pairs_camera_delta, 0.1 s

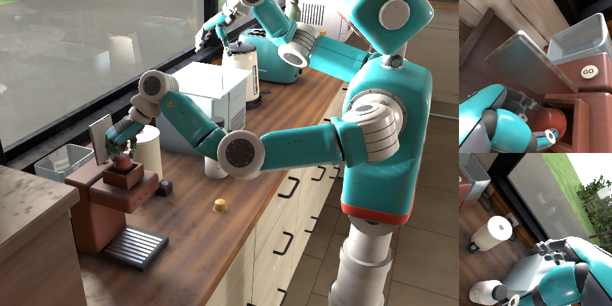R -36 -230 1011, -1 87 49, -92 -21 34, 63, tips 10 -8 81, 14 69 82, 3 70 83, -8 70 80, -19 69 68. L -214 6 888, -6 83 56, 90 -19 38, 14, tips 10 -13 82, 10 -45 83, 4 -29 42, -7 -26 39, -14 -27 35. Camera 1545, 2 -87 -49

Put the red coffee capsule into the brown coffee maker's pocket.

R: position x=+0 y=+0 z=+0 rotation rx=+0.0 ry=+0.0 rz=+0.1 | L: position x=-2 y=+5 z=+3 rotation rx=-0.1 ry=+0.1 rz=+0.1 grip=-14 thumb thumb_x=+1 thumb_y=-14 thumb_z=-3 index index_x=+2 index_y=+13 index_z=-4 middle middle_x=+0 middle_y=+0 middle_z=+0 ring ring_x=+0 ring_y=+0 ring_z=+0 little little_x=+0 little_y=+0 little_z=+0
